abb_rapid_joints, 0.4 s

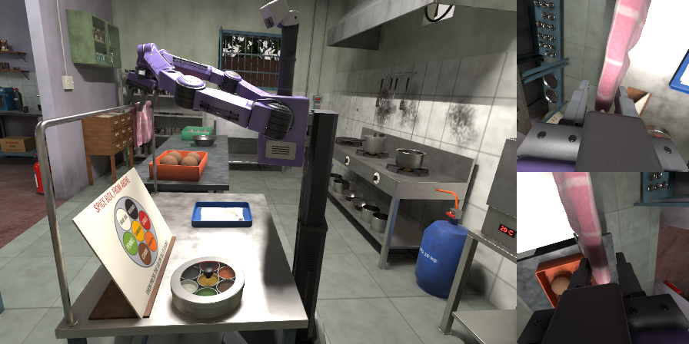R joints 117 16 73 48 -41 -98 -42, 694 -144 479, 34 7 -94, 92 21 34, 39. L joints 103 4 108 50 -63 -128 10, 650 48 479, 31 7 -95, -92 -21 -32, 41. Torso joints 842. Base. Camera 31 1152 573, 9 -96 -28, -99 -11 6
T_ROB_R: MoveAbsJ [117.2,16.3,72.8,48.3,-41.2,-98.1,-42.5], vmax, fine, tool0;
T_ROB_R: g_MoveTo 39.4;
T_ROB_L: MoveAbsJ [102.7,4.2,107.7,49.7,-63.1,-128.0,10.4], vmax, fine, tool0;
T_ROB_L: g_MoveTo 40.9;
Set_torso [841.8];
Set_base [0.0,0.0,0.0];

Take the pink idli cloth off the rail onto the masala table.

T_ROB_R: MoveAbsJ [117.3,16.2,72.7,48.3,-41.0,-98.2,-42.4], vmax, fine, tool0;
T_ROB_R: g_MoveTo 33.4;
T_ROB_L: MoveAbsJ [102.7,4.4,107.7,49.9,-63.1,-128.0,10.3], vmax, fine, tool0;
T_ROB_L: g_MoveTo 34.9;
Set_base [0.1,0.0,0.0];
